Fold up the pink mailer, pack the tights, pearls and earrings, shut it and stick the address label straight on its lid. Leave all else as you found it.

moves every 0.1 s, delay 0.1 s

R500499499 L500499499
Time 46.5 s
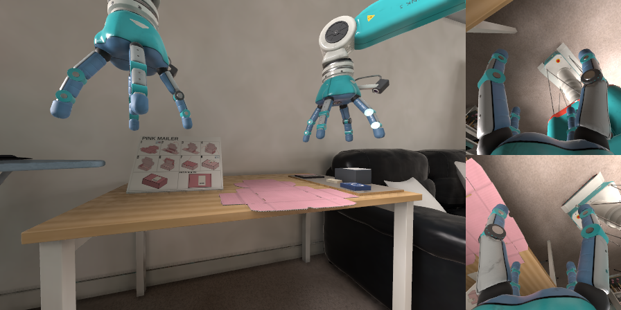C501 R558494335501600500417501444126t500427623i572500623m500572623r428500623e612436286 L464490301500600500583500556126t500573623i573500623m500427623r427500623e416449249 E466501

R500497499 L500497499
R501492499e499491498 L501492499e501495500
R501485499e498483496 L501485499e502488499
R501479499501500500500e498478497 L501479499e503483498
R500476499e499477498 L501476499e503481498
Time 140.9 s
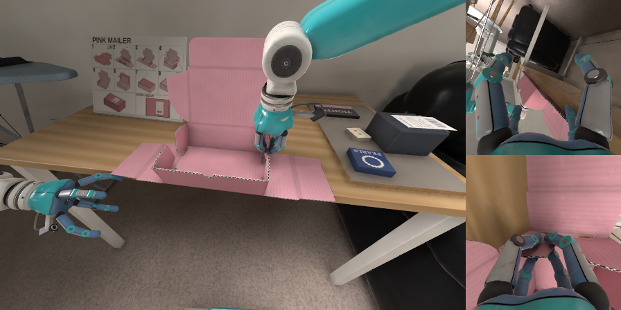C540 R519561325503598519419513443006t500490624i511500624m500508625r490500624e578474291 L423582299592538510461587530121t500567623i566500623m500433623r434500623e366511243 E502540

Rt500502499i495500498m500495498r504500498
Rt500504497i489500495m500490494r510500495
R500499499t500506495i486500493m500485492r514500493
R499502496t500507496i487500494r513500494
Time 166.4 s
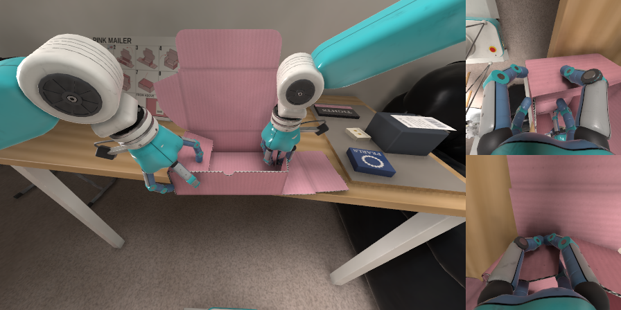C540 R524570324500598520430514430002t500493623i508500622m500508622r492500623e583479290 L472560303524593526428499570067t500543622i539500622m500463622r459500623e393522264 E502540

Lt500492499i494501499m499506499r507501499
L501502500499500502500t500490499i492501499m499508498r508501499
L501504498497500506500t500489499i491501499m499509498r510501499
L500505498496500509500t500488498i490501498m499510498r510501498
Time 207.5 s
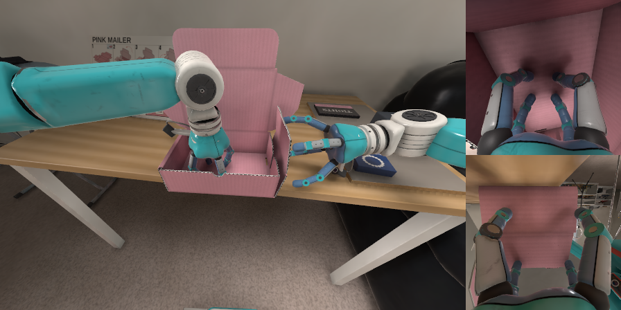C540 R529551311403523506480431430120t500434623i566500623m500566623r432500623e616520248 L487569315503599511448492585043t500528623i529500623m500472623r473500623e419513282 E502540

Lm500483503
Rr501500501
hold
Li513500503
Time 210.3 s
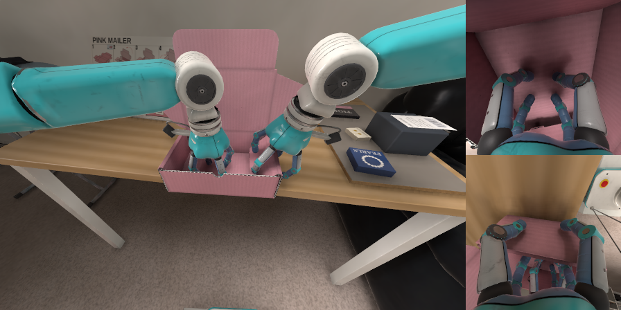C540 R518562314474594522427496431078t500456624i544500623m500547623r459500623e599489282 L487569315503599511448492585045t500528623i529500624m500470624r473500623e418513282 E502540

Rt500502500m500503500
Ri498500500m500499500 Lm500494503
R500499500500500499500t500504500i497500500m500499500r503500500 Li507500502m500494502
R497501501499501495500i497500500m500490500
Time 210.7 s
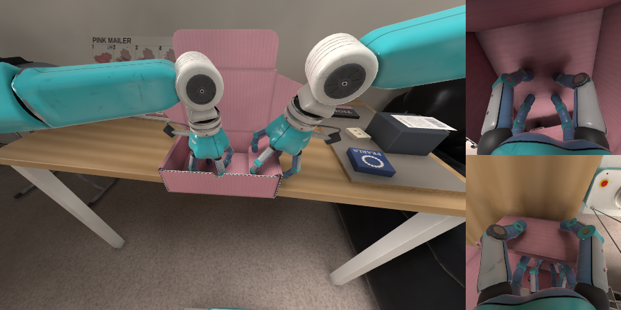C540 R518561313475594522427496431078t500459624i542500624m500550623r459500623e599489282 L487569315503599511448492585044t500528623i529500624m500471624r473500623e418513282 E502540

R494504502498502491500t500507499i490500499r510500499 Lm500494502
R495504502497502491500t500516496i477500494m500476496r523500494 Lm500495502
R498503501497502492500t500526491i464500485m500463489r535500485 Li506500502
R499502501498501494500t500528488i462500480m500461484r535500481
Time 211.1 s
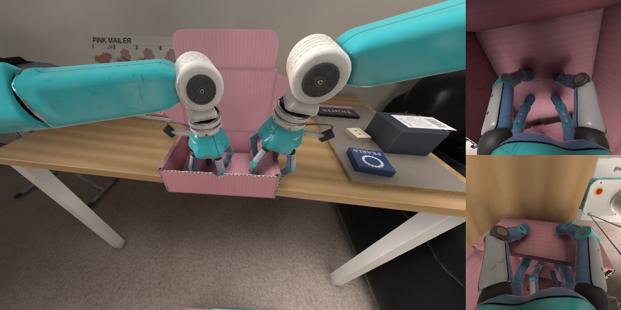C540 R518564314488598518425503434043t500471621i528500621m500528620r478500619e591489285 L487569315503599511448492585044t500528623i529500624m500471624r473500623e418513282 E502540

R497500501498500496500t500518492i472500486m500479491r519500490
R497500500497500497500t500517494i473500488m500486495r517500493 Li505500501m500496502
R498501500497500498500t500516494i475500489m500488496r515500494
R499502501497500498500t500522490i467500482m500480490r523500488 Lm500496501
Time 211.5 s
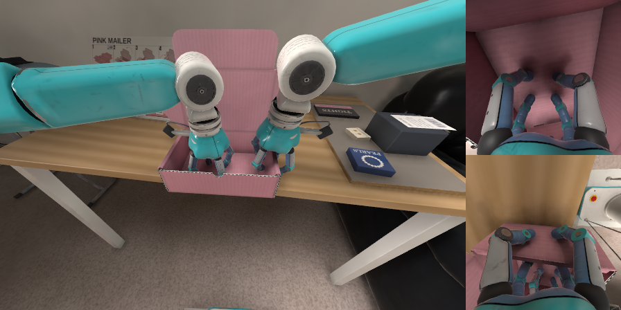C540 R518564314493599515425504434033t500475621i525500622m500521619r482500617e589488286 L487569315503599511448492585044t500528623i529500623m500471624r473500623e418513282 E502540

R500503501497500498500t500523489i467500480m500479489r524500487
R501504501497501498500t500524488i466500478m500478487r525500486 Lm500496502
R501505501497501498500m500478487 Li504500502
Ri466500478
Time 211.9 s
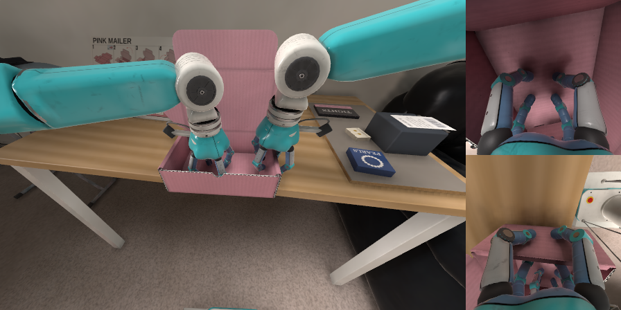C540 R518564314495599512425504434031t500476621i524500622m500520619r482500617e587488287 L487569315503599511448492585043t500528623i529500623m500471623r473500623e418513282 E502540

R503505500 Lm500497502
R504505500 Li503500502
R504505500
R505505500
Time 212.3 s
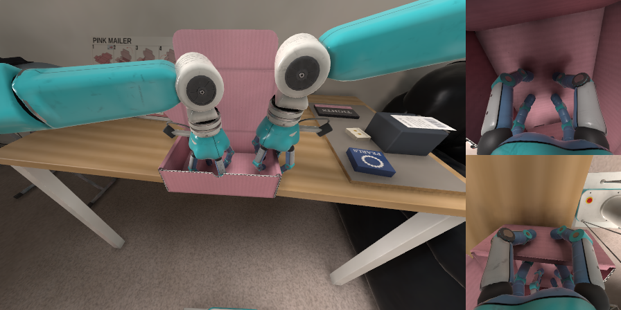C540 R519564314494599512425504434030t500476621i524500622m500520619r482500617e588488287 L487569315503599511448492585043t500528623i529500623m500471623r473500623e419513282 E502540

R506505500
Li502500502
Lm500498502
hold
hold
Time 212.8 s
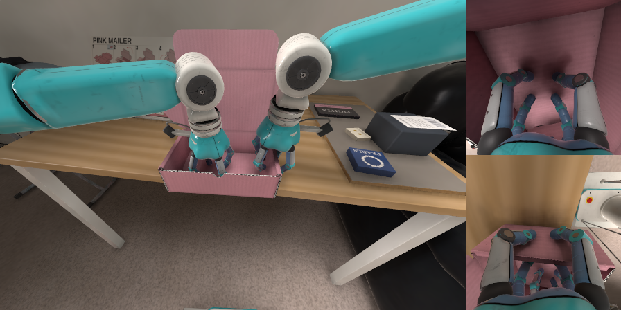C540 R519564314494599512425503434030t500477621i523500622m500520619r482500617e588488287 L487569315503599511448492585043t500528623i529500623m500472623r473500623e419513282 E502540

hold
R506503500 Li502500501m500498501
R505501500
R504499500 Li501500501
R502497500
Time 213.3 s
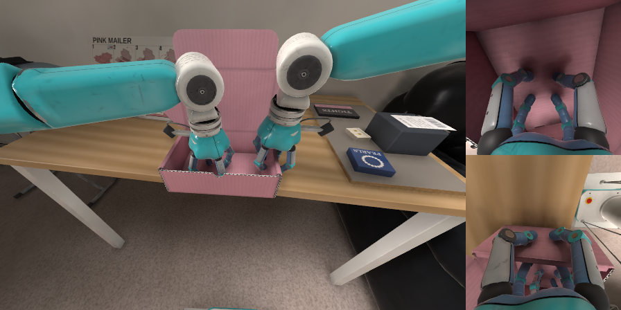C540 R520564314495599511425504434023t500481620i519500620m500518618r484500617e588487287 L487569315503599511448492585043t500528623i529500623m500471623r473500623e419513282 E502540

R500497500499500499500t500514491i475500482m500483489r523500486
Rt500516491i473500482m500482489r524500485 Lm500499502
hold
Ri473500481 Li500500502
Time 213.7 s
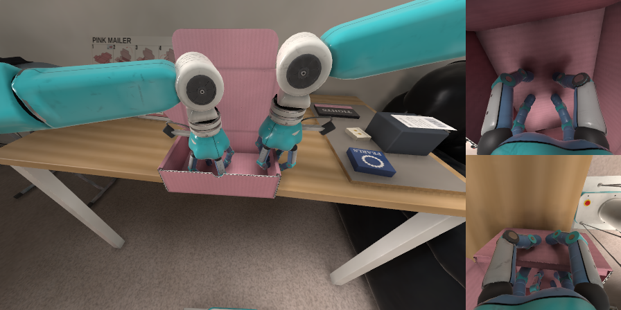C540 R520564314496599510425504434012t500487618i514500619m500513616r489500617e588487287 L487569315503599511448492585043t500528623i529500623m500472623r473500623e418513282 E502540

Ri473500480r524500483
hold
Lm500499501
Li500500501
hold
R499501500
R499503500
R499506500
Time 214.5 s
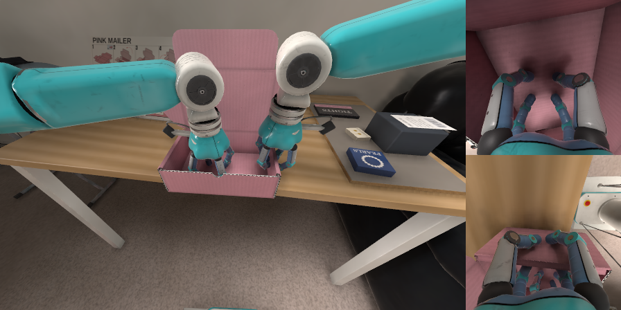C540 R520564314496599511426505433012t500487619i514500619m500512617r489500617e588487287 L487569315502599511448492585043t500528623i528500623m500472623r473500623e418513282 E502540

R499508501
Li499500501
R499508500
Li500500501m500499501
hold
Ri473500480r524500483
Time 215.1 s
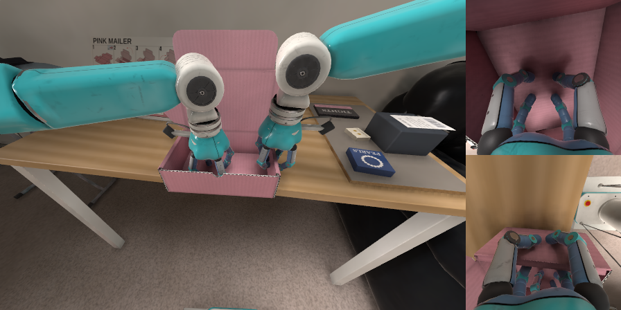C540 R520564314497599511426505433012t500487619i514500619m500512617r488500617e588487287 L487569315502599511448492585042t500528623i527500623m500473623r473500623e418514282 E502540

Rt500510494i481500487m500488493r517500490
Rt500497501i497500499m500502502r500500501 Li501500501
Rt500488504i511500503m500512505r487500505
Rt500487504i513500504m500515506r484500505 Lm500498501
R499504501t500488504i514500504m500514505r484500505
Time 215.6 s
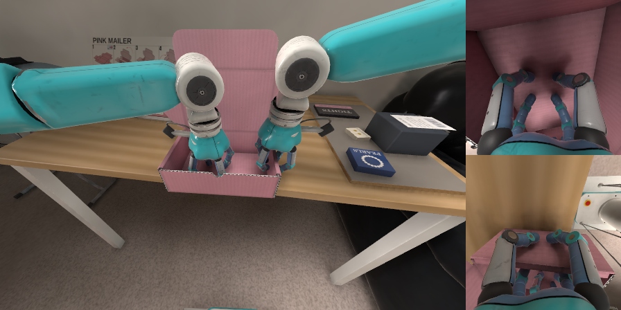C540 R520566314496599510425504434030t500477622i521500621m500521621r480500621e588488287 L487569314502599511448492585042t500528623i527500623m500473623r473500623e418513282 E502540

Rt500496501i507500502m500506502r493500502
Ri502500501r499500501 Li502500502
Rt500501500i499500500m500499500r501500500
Rt500501500
hold
R500496500500500501500
R500483500498500505500 Lm500497502
